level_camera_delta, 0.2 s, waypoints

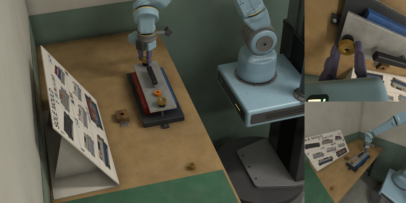R -61 1014 1546, -2 100 0, 74 1 -67, 28. Base. Camera 1106, -3 62 79, 100 4 0

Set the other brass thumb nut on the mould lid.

R496499496499554500472 B500500500
